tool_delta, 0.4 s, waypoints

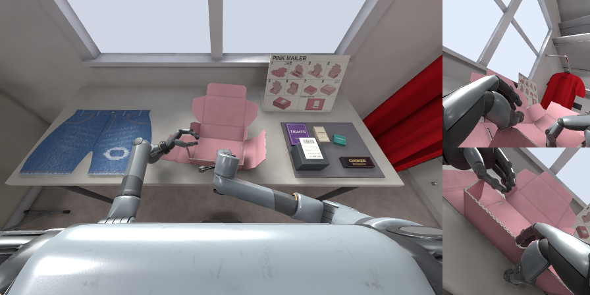R -1 648 302, -1 100 -7, -1 7 100, 50, tips 17 13 124, 26 78 125, 6 80 124, -16 81 121. L -124 582 403, 97 22 -8, -17 45 -88, 10, tips 17 -34 123, 25 -61 125, 6 -60 124, -14 -61 121. Base. Camera 669, 0 85 53, 100 0 0

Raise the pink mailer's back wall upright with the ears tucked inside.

R499498513504499500507t500500500i501509500m500505501r500500500 L524492484500500500503t499503500i500500500m500500500r500500500 B500500500
